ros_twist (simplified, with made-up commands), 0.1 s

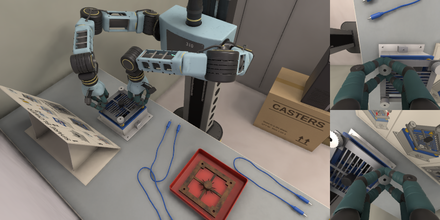R 515 -145 111, 0 1 -100, 65 -76 0, 0, tips 19 -4 131, 19 3 130, -19 3 130, -19 -3 130. L 393 -22 109, 0 0 -100, 100 0 0, 0, tips 19 3 131, 19 -8 131, -19 -5 130, -19 6 130. Base. Camera 786 460 806, -47 -41 -78, -63 78 -3

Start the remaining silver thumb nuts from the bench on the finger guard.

right_twist: {linear: {x: 0.002, y: 0.001, z: 0.003}, angular: {x: 0.00, y: 0.01, z: -2.24}}
right_gripper: {position: 0.000}
right_thumb: {thumb_x: 0.000, thumb_y: 0.000, thumb_z: 0.000}
right_index: {index_x: 0.000, index_y: 0.000, index_z: 0.000}
right_middle: {middle_x: 0.000, middle_y: 0.000, middle_z: 0.000}
right_ring: {ring_x: 0.000, ring_y: 0.000, ring_z: 0.000}
left_twist: {linear: {x: 0.000, y: 0.000, z: 0.000}, angular: {x: 0.00, y: 0.01, z: -2.25}}
left_gripper: {position: 0.001}
left_thumb: {thumb_x: 0.000, thumb_y: 0.000, thumb_z: 0.000}
left_index: {index_x: 0.000, index_y: 0.000, index_z: 0.000}
left_middle: {middle_x: 0.000, middle_y: 0.000, middle_z: 0.000}
left_ring: {ring_x: 0.000, ring_y: 0.000, ring_z: 0.000}
cmd_vel: {linear: {x: 0.000, y: 0.000}, angular: {z: 0.00}}
